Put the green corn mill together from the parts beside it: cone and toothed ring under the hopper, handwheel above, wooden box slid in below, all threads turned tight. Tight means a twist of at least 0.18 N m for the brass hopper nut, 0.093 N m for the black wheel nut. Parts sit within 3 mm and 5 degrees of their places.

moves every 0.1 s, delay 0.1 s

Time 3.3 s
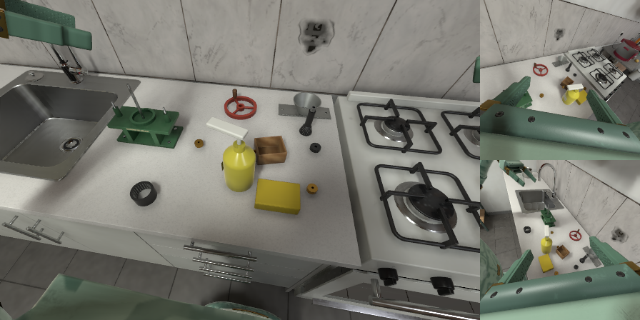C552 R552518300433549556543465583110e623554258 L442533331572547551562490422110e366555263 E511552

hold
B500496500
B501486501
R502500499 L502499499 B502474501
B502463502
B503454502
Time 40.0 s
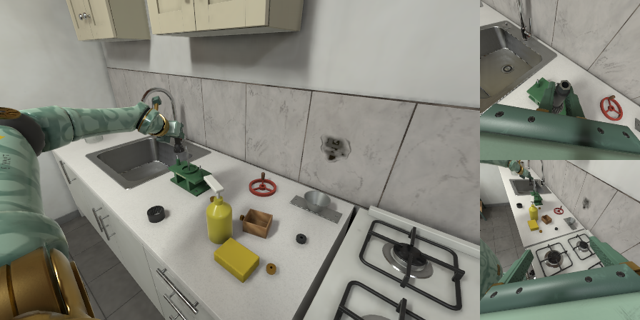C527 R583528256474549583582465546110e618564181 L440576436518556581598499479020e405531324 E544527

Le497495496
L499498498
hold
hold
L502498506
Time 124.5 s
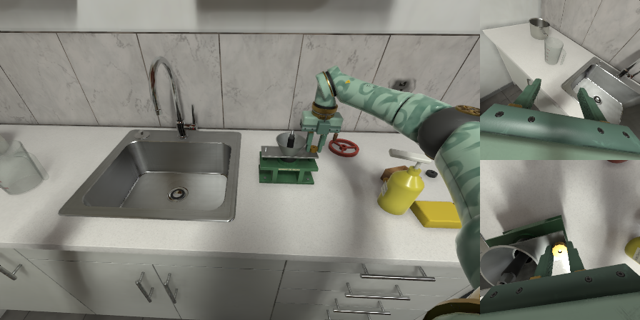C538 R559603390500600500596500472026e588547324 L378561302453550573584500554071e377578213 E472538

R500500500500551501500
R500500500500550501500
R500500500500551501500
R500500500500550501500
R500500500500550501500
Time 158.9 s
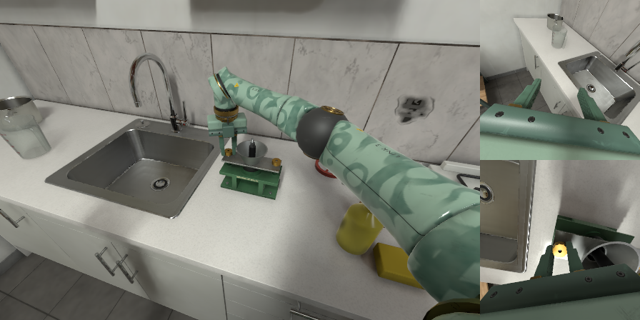C538 R489603385501600500600499495025e536551330 L378561302453550573584500554071e377579213 E472538

R500501501501553500500
R501501500501552500500
R500501500501553501500e504501500
R501501500501553501500
R501501500501553501500
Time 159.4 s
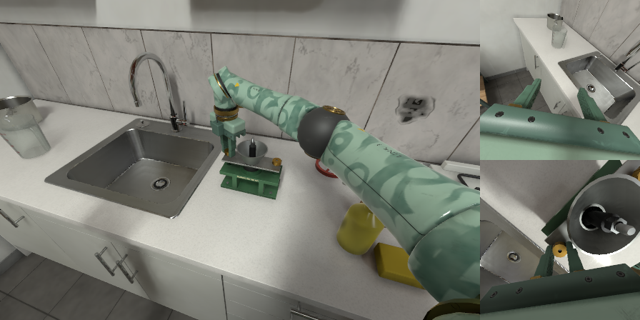C538 R489603385501600500558500419025e536550330 L378561302453550573584500554071e377578213 E472538

R500501500501553501500e501500501
R500501500501553501500
R500501500501552501500
R501501500501552501500
R501501500501553501500
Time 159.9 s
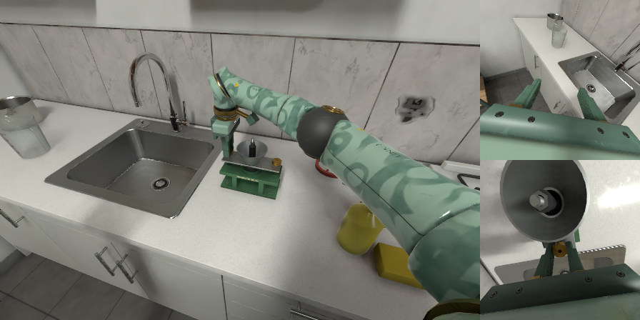C538 R489603385501600500453501412025e536550330 L378561302453550573584500554071e377578212 E472538

R501501500501549501500
R501501500501530500500
R500501500501510500500
hold
R501501500501500500500
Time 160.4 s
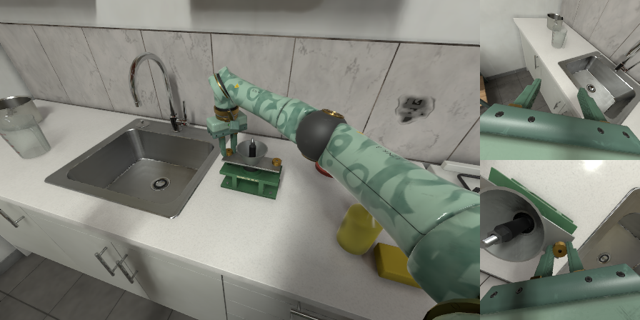C538 R489603385501600500413501451024e536551330 L378561302453550573584500554071e377578213 E472538

hold
hold
R500499500500500500500
hold
hold
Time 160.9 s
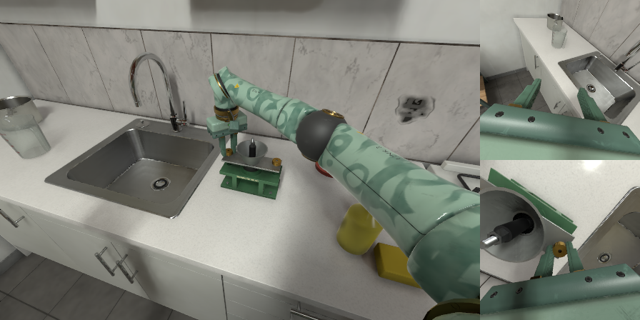C538 R489603385501600500413501452024e536552330 L378561302453550573584500554071e377578213 E472538

hold
R501499500500500500510
R501499500500500500509
hold
R500500499
R500499499500499500500
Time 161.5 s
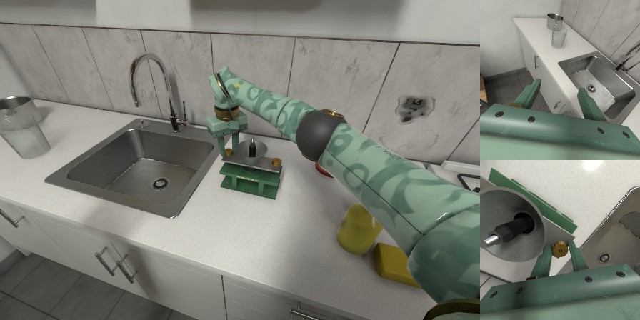C538 R489603385501600500413501452033e536551330 L378561302453550573584500554071e377578212 E472538

R499491500501493500500
R499481500501484500500
R499484500500470499500
R499493500500457499500
R498498500499450499500
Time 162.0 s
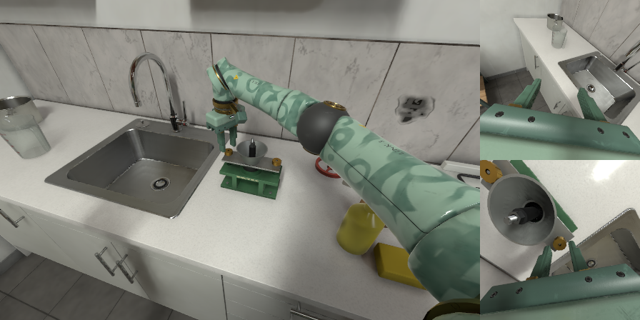C538 R489597385501600501434502424033e535548330 L378561302453550573584500554071e377578213 E472538

R499500500499448499500
R499500500500448500500
R500499500500448500500
R500499499500448499500
R500499499500448499500
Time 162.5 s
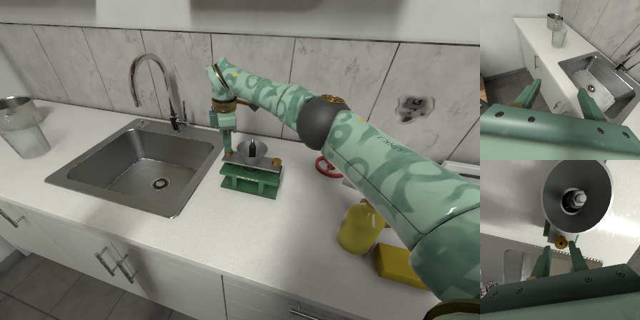C538 R488597386501600501537501407033e535545330 L378561302453550573584500554071e377578212 E472538

R500499500499448500500
R500499500499448500500
R500500499500448499500
R500500499500449499500
R501499500500448500500
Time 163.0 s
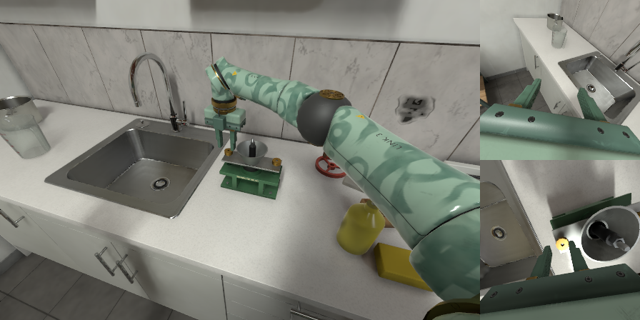C538 R488597385501600501596499471033e535543330 L378561302453550573584500554071e377578212 E472538

R500499500500448500500
R500499500500448499500
R500499499500448499500
R500500499500449499500
R501500500499448500500
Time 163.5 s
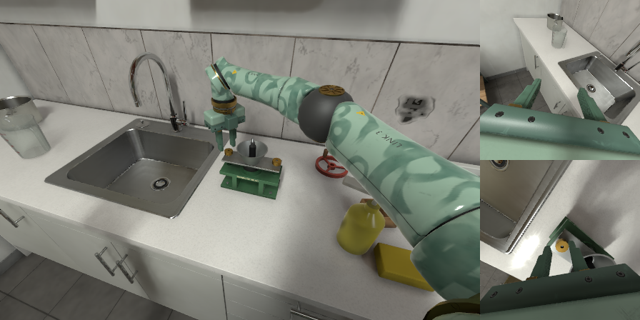C538 R488597385501600501570498571033e535541330 L378561302453550573584500554071e377578212 E472538

R501499500499448500500
R502499499500448499500
R502499499500449499500
R502500499500449499500
R502508499499460500500
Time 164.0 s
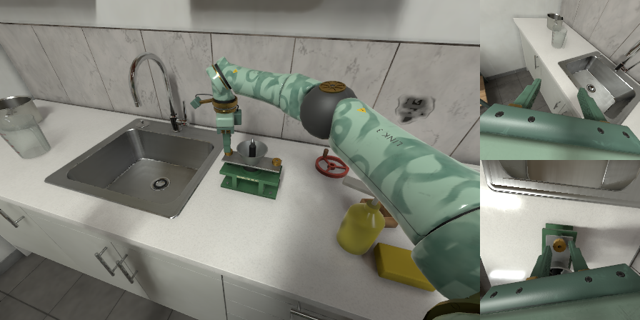C538 R489597385501600501488499599033e536540330 L378561302453550573584500554071e377578212 E472538

R502518499499474500500
R501516500500486500500
hold
R500500499
R500499499500500500500
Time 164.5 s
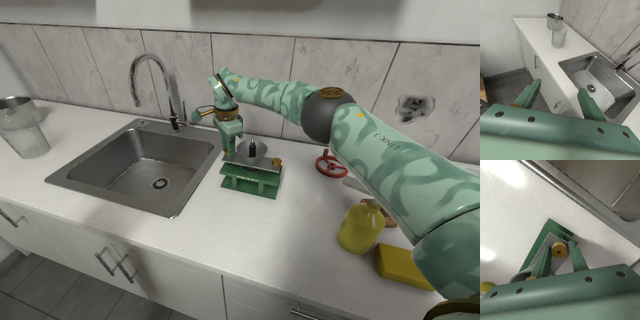C538 R489603385501600501454499589033e537542330 L378561302453550573584500554071e377578213 E472538

hold
hold
R500499499500500500483
hold
hold
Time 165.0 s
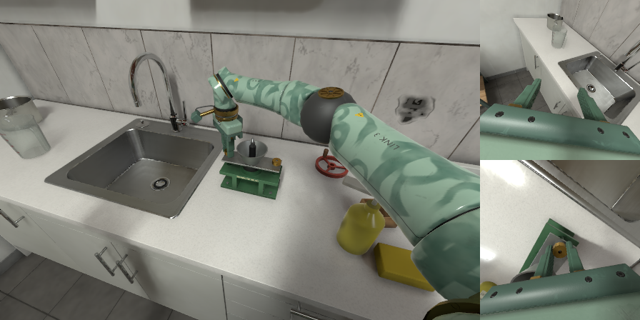C538 R489603385501600501454500589024e536542331 L378561302453550573584500554071e377578213 E472538

hold
R500499501501502500500
R500499501501518500500
R500499501501537501500
R500499501501547501500
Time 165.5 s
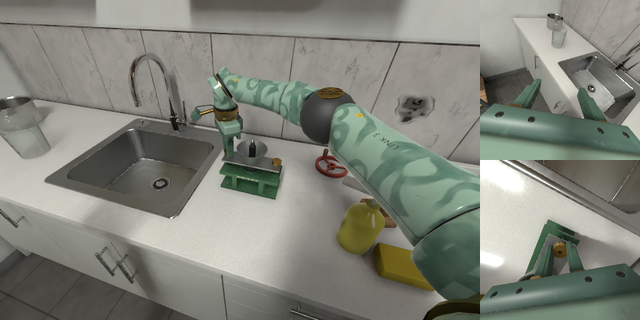C538 R489603385501600501472500596025e536542330 L378561302453550573584500554071e377578213 E472538

R500499500501551501500
R500499500501551501500
R500499500501550501500
R500499500501550501500
R500499500501550501500
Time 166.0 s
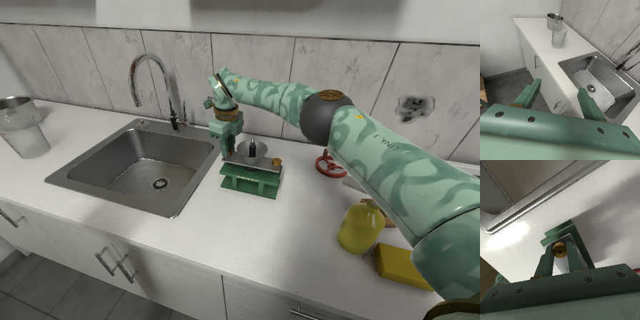C538 R489603385501600500570499571025e536543330 L378561302453550573584500554071e377578212 E472538

R500499500501549501500e502506501
R500499500501550500500
R500500500501550500500
R500500500502550501500
R500500500502550501500
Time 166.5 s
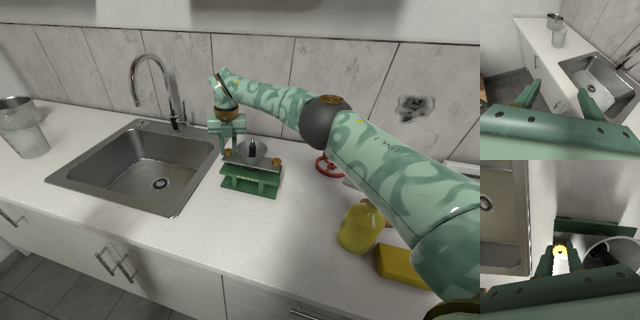C538 R489603385501600501599499484025e537546330 L378561302453550573584500554071e377578213 E472538

R500500500501550501500
R499500500500551501500
R499500500501550501500
R499500500501550501500
R499500500501550501500
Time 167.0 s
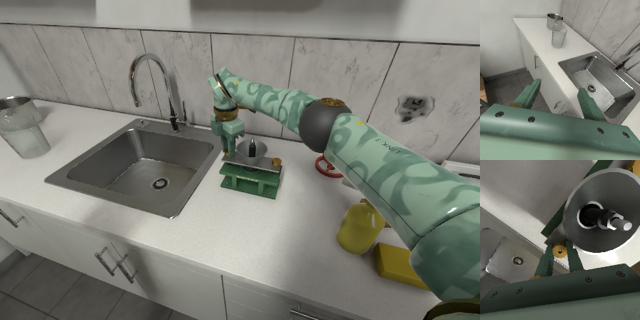C538 R489603385502600501543500410025e536547330 L378561302453550573584500554071e377578213 E472538

R499500500501550501500
R499500500501550502500
R499500500502551502500
R499500501502551501500
R499500501501550501500
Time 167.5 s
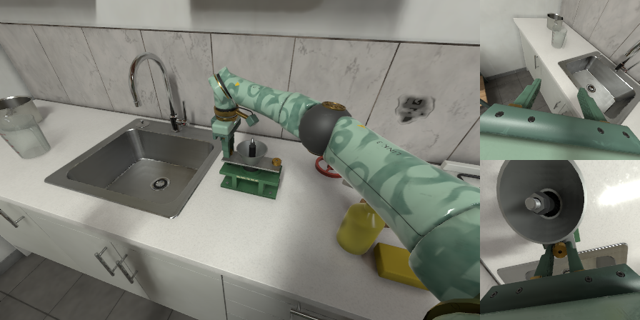C538 R489603385501600500450501414025e536549330 L378561302453550573584500554071e377578213 E472538

R499500501501548501500
R499500501501533501500
hold
R499500501501502500500
hold
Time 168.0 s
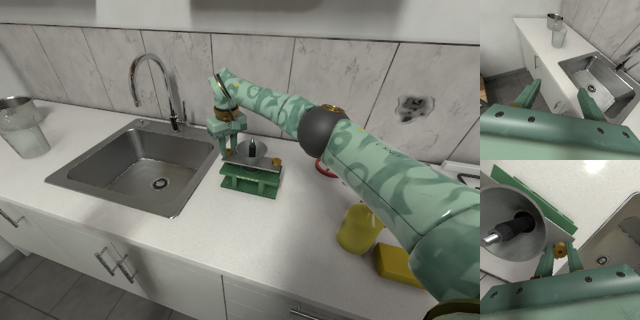C538 R489603385501600500415501447025e536549330 L378561302453550573584500554071e377578213 E472538

hold
R500500500500500500500
hold
hold
hold
R500500500500500500500
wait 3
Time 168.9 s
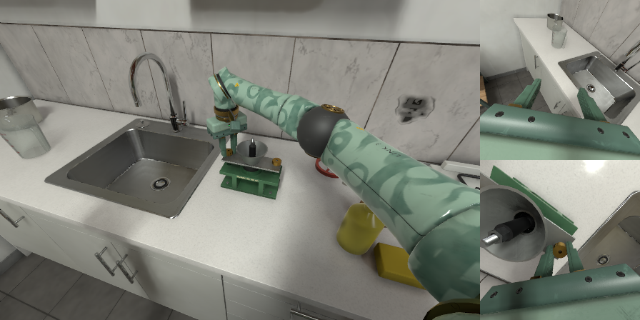C538 R489603385501600500415501448025e536549330 L378561302453550573584500554071e377578213 E472538

hold
R500500500500500500510
R500500500500500500509
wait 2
R500494499501495500500
R500483500501487500500
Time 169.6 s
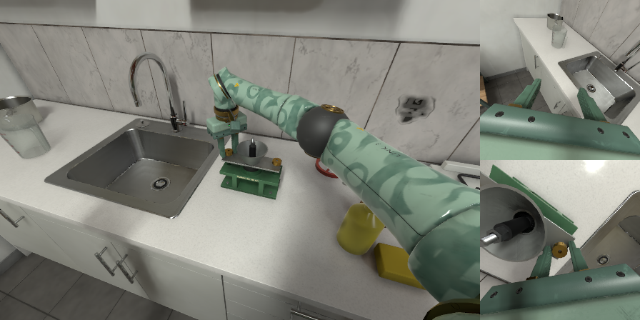C538 R489603385501600500415501447034e536549330 L378561302453550573584500554071e377578212 E472538

R500480501501476500500
R499489500500462500500
R498497500499452499500
R498500500500449499500
R499500500500449500500
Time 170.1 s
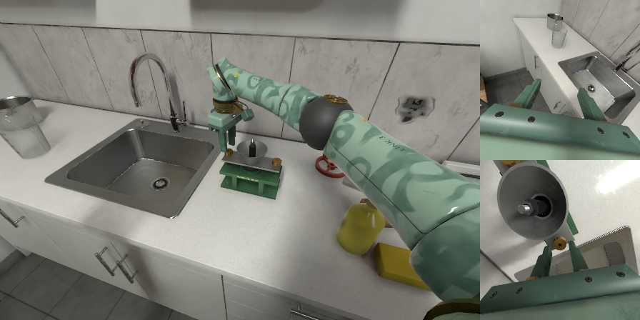C538 R489597385501600501465501407034e536545330 L378561302453550573584500554071e377578212 E472538

R500499500500448499500
R500499500500448499500
R500499499499449499500
R500499499499449499500
R500499500500449500500
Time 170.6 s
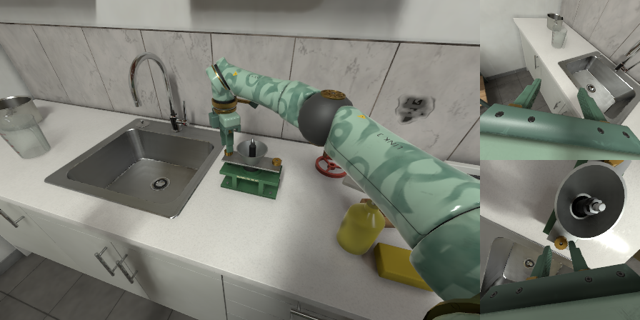C538 R488597385501600501558500419034e535542330 L378561302453550573584500554071e377578212 E472538

R501500500500448500500
R501500500500449499500
R500499500500449499500
R500499499500448500500
R500499499499448500500
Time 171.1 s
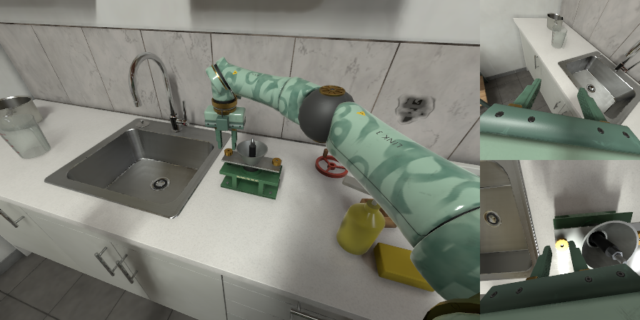C538 R488597386501600501600499504034e536541330 L378561302453550573584500554071e377578212 E472538

R500499500499449499500
R500500500500449499500
R500500500500449500500
R501499499500449500500
R502499499500448499500
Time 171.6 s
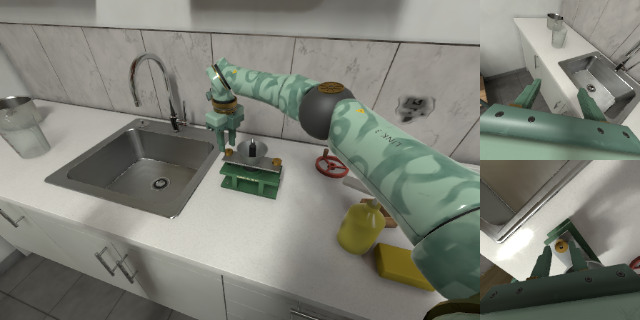C538 R488597386501600501552499585034e536539330 L378561302453550573584500554071e377578213 E472538

R502499499500449499500
R502499499500449499500
R502505499499455499500
R502515499499467500500
R501518499500481500500
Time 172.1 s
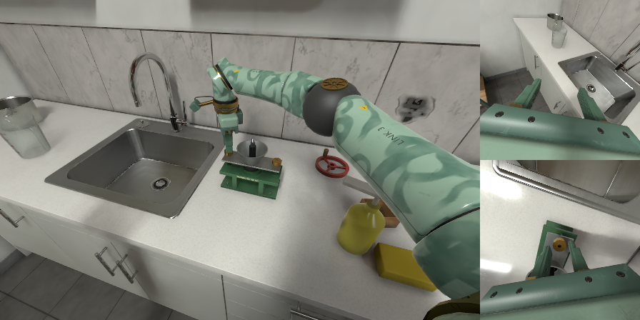C538 R489599385501600501465499594034e537540330 L378561302453550573584500554071e377578213 E472538

R501510500500493500500
R500502500500498500500
hold
hold
R501499499500501500483
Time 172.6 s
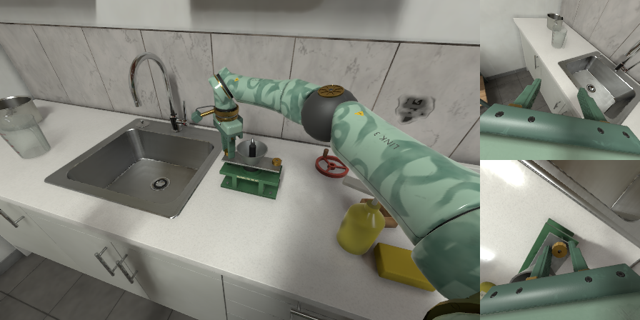C538 R489603385501600501454499589034e537541330 L378561302453550573584500554071e377578213 E472538

hold
hold
R500500500
R500500500500509500500
R500500500500529500500
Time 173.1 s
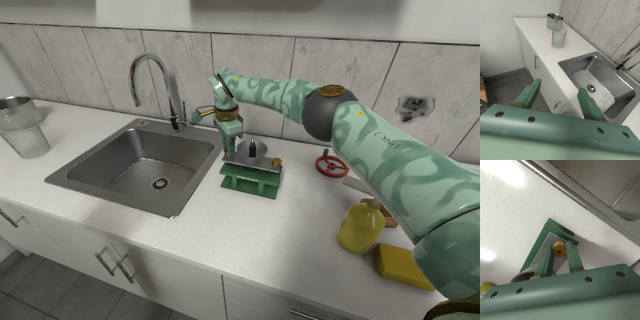C538 R489603385501600501456500590025e536541330 L378561302453550573584500554071e377578213 E472538

R500500500501545501500e503505501
R500500500501549501500
R500500500501550501500
R500500500501549501500
R500500500501550501500
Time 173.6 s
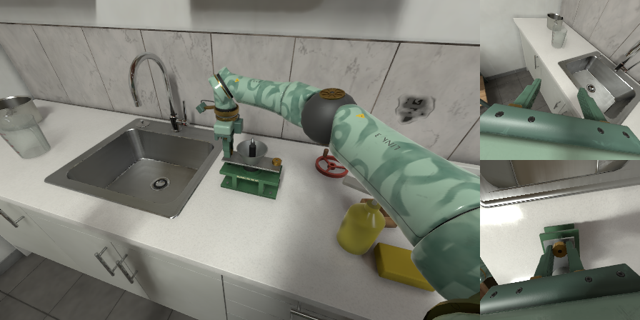C538 R489603385501600501530499595025e537543331 L378561302453550573584500554071e377578213 E472538

R500500500501550501500
R500500500501549501500
R500500500500550501500
R500500500500550501500
R500500500501550501500
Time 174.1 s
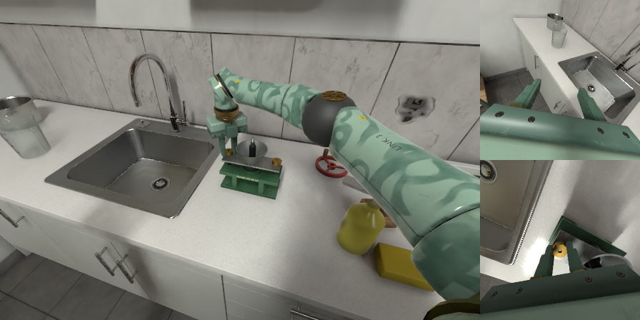C538 R489603385501600501598499521025e537544331 L378561302453550573584500554071e377578213 E472538

R500500501501550501500
R500500501501550501500
R500500501501550501500
R500500500501550501500
R501500500501549501500
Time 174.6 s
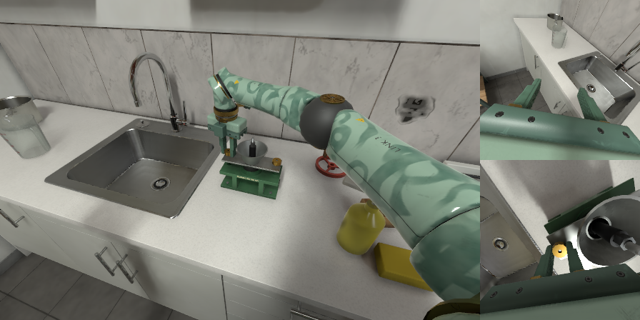C538 R489603385502600501580499439025e536545330 L378561302453550573584500554071e377578213 E472538

R501500500501550501500
R501500500501550501500
R501500500501550501500e502508500
R501500500501550501500
R501500500501549501500
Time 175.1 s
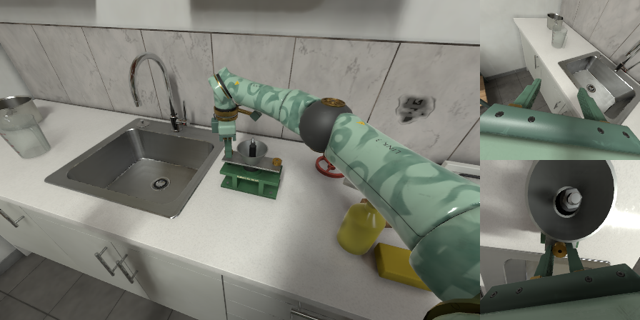C538 R489603385501600500487500401025e537548330 L378561302453550573584500554071e377578212 E472538

R501500500501550501500
R501500500501550501500
R501500500501540500500
R501500500501520500500
hold
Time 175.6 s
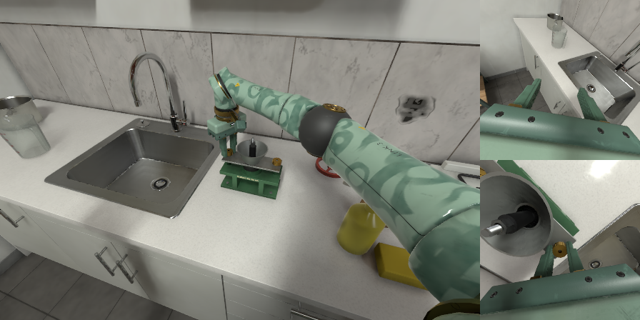C538 R489603385501600501420501440025e537549330 L378561302453550573584500554071e377578213 E472538

hold
R501500500500500500510
R501500500500500500509
hold
hold
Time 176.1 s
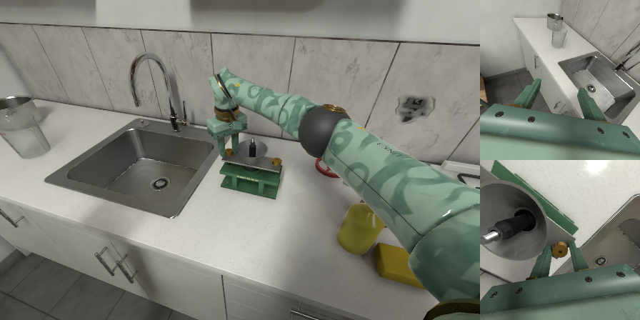C538 R489603385501600501417501444034e537549330 L378561302453550573584500554071e377578213 E472538

R500498499501499500500
R499489499501493500500
R499480499500483500500
R498483499499469499500
R498493500499456499500
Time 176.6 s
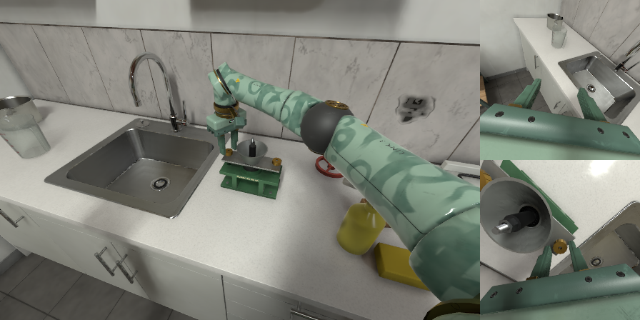C538 R489598385501600501429501430034e536546330 L378561302453550573584500554071e377578213 E472538

R498499500500451500500
R499500501500450500500
R500499500500449499500
R500499499500449499500
R500500500500449499500
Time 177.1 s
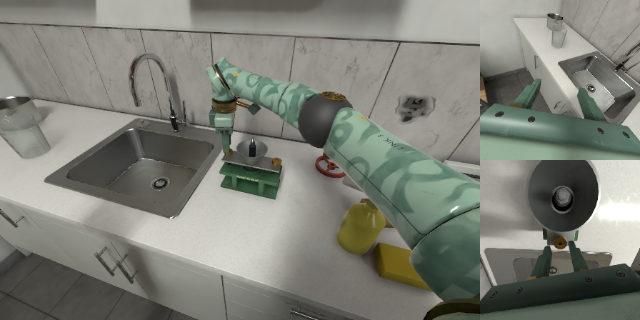C538 R488597385501600501515501401034e536543330 L378561302453550573584500554071e377578213 E472538

R501500500500450499500
R500499500500450500500
R500499500499449500500
R501499499499449499500
R500499499500450499500
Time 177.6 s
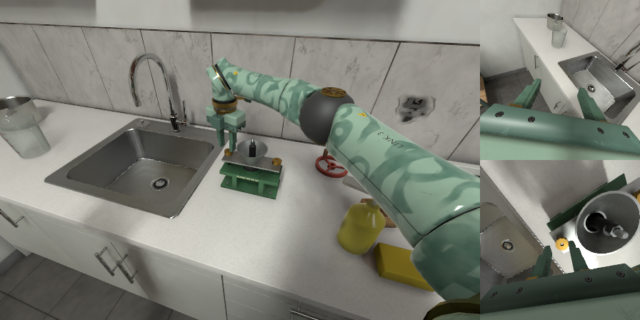C538 R488597385501600501590500457034e535542330 L378561302453550573584500554071e377578213 E472538

R500499500500450500500
R500499500500449500500
R500499499500449499500
R501500499500449499500
R500500499500449500500
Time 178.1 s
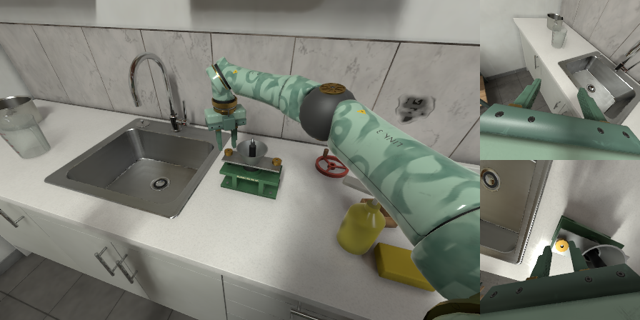C538 R488597385501600501586498550034e536540330 L378561302453550573584500554071e377578213 E472538

R501499500499450499500
R501499500499449499500
R501499499500449500500
R502499499500449500500
R502501499500451499500
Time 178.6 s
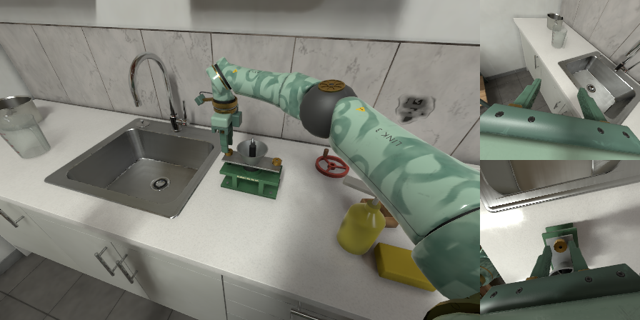C538 R489597385501600501507499600034e537538330 L378561302453550573584500554071e377578213 E472538

R501510499500461499500
R502519499499475500500
R502515499499487500500
hold
R500500499
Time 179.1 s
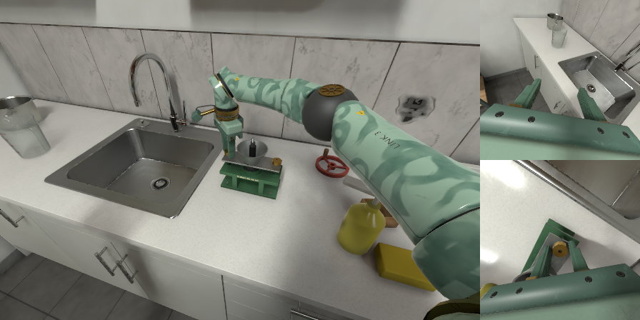C538 R489603385501600501456500590034e537541330 L378561302453550573584500554071e377578212 E472538

hold
R500499500500500500483
R500499500
hold
hold
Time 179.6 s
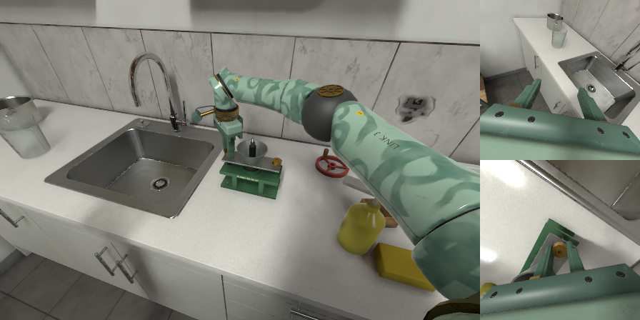C538 R489603385501600501456500590025e536541330 L378561302453550573584500554071e377578213 E472538

R500499500500503500500
R500499500501521500500
R500499500501542501500
R500499500501552501500e502506500
R500499500501554501500
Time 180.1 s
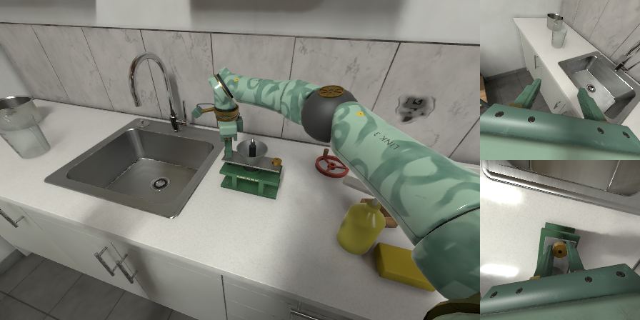C538 R489603385501600501507499600025e537543330 L378561302453550573584500554071e377578212 E472538

R500499500501555501500
R500499500501554501500
R500499500501554501500
R500499500501554501500
R500499500500554501500
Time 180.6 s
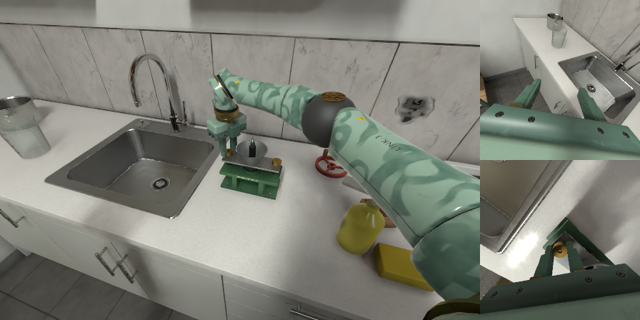C538 R489603385501600501590499544025e537544331 L378561302453550573584500554071e377578212 E472538

R500500500500554501500
R500500500501555501500
R500500500501554501500
R500500500500554501500
R500500500500554501500
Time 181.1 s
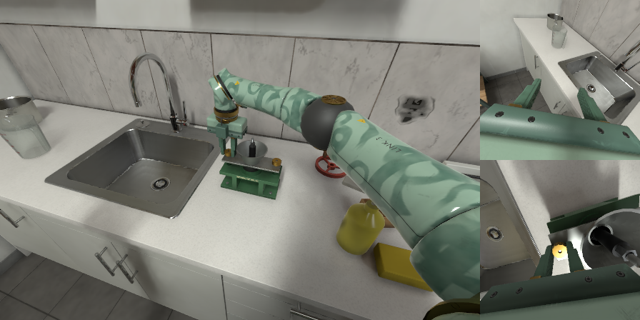C538 R489604385501600501589500454025e537546331 L378561302453550573584500554071e377578212 E472538

R500500500501554501500
R500500500501555501500
R500500500501554501500
R500500500501554501500
R500500500501554501500
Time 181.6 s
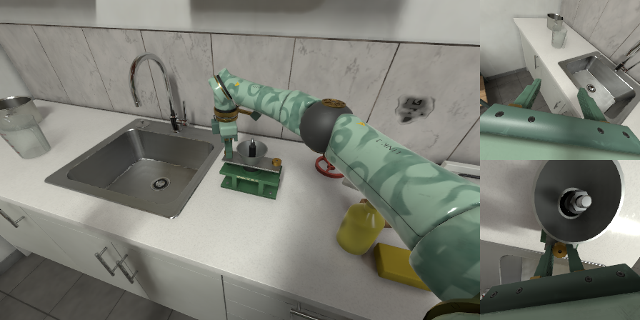C538 R489604385501600501494501400025e537547330 L378561302453550573584500554071e377578212 E472538

R500500500500553501500
R500500500500554501500
R501500500501552500500
R501500500501534500500
R501500500500513500500
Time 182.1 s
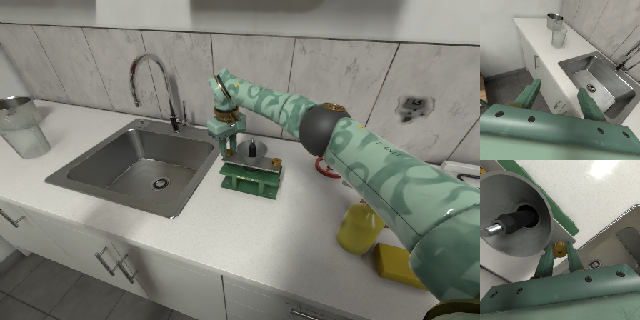C538 R489604385501600501420501440025e537549330 L378561302453550573584500554071e377578212 E472538

hold
hold
R500500500500500500510
R500500500500500500509
Re500504499
R501499499
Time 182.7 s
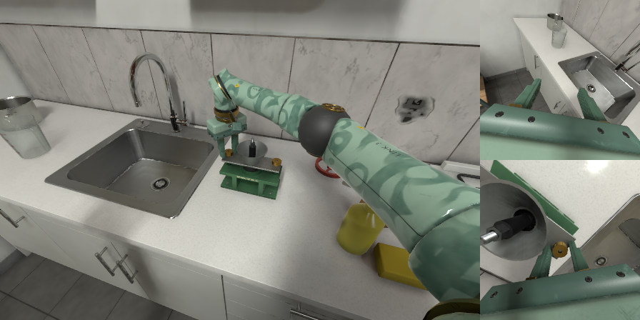C538 R489604385501600501417501444034e536549330 L378561302453550573584500554071e377578212 E472538

R500498499500499500500
R500489499500492500500
R499480499500483500500
R499483500500469500500
R498494500500457499500
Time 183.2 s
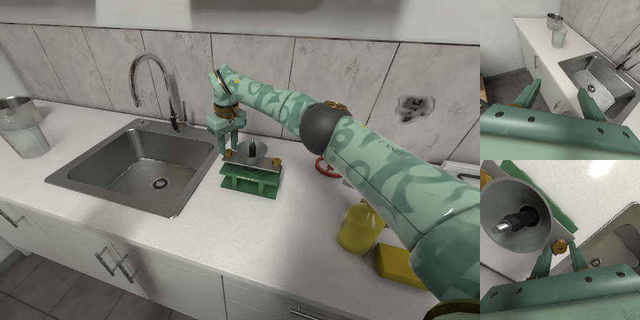C538 R489598385501600501429501429034e537546330 L378561302453550573584500554071e377578212 E472538

R498499500500451499500
R499499500500449499500
R500499500500449499500
R500499500499449500500
R500500500499449500500
